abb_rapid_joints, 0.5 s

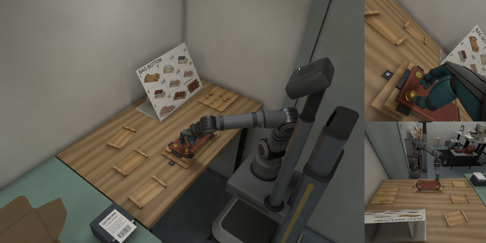R joints 37 -20 79 103 -11 59 59, 358 274 88, 0 0 -100, 98 -18 0, 24, tips 12 21 104, 20 58 106, 6 57 105. Torso joints 343. Base. Camera -179 1008 1006, 46 -60 -65, -79 -62 1
MoveAbsJ [36.9,-20.3,78.7,103.4,-11.4,58.6,59.3], vmax, fine, tool0;
g_MoveTo 23.7;
Set_thumb [12.3,21.2,103.9];
Set_index [19.7,57.5,105.9];
Set_middle [5.8,57.4,105.1];
Set_torso [342.6];
Set_base [0.0,0.0,0.0];

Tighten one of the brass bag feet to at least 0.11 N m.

MoveAbsJ [37.8,-19.7,79.6,101.8,-11.7,60.5,58.7], vmax, fine, tool0;
g_MoveTo 24.4;
Set_thumb [12.2,21.0,103.9];
Set_index [19.7,56.8,105.9];
